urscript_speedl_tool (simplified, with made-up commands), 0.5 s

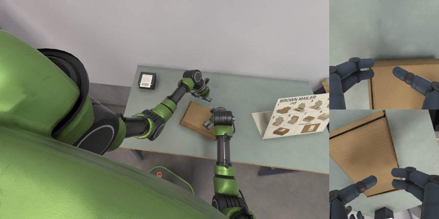R 259 823 348, -17 98 12, -65 -2 -76, 24, tips 0 -21 129, 12 21 130, -12 21 130. L 227 829 523, 13 96 25, 82 4 -57, 31, tips 0 23 127, 12 -25 129, -12 -25 130. Base. Camera 969, 0 89 46, 100 0 0

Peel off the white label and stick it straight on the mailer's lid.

right: speedl(in_tool([0.023, -0.023, -0.012, -0.22, -0.79, 1.01]), a=5)
right: rq_move(202)
right: set_thumb([0.000, 0.000, 0.000])
right: set_index([0.000, 0.000, 0.000])
right: set_middle([0.000, 0.000, 0.000])
left: speedl(in_tool([-0.048, -0.183, -0.021, 0.24, 0.12, 0.36]), a=5)
left: rq_move(189)
left: set_thumb([0.000, 0.007, 0.004])
left: set_index([0.000, -0.004, 0.002])
left: set_middle([0.000, -0.004, 0.002])
set_base([0.000, 0.000, 0.000])
